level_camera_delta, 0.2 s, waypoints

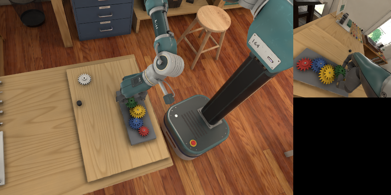R 39 705 349, 0 100 1, -98 1 -20, 14, tips 18 27 107, 18 65 108, 6 45 62, -10 43 56, -22 42 51. Base. Camera 771, 12 88 46, 99 -14 0

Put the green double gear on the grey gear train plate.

R500506500500500500486t501509496i502490495m500500501r500500500l500500500 B500500500
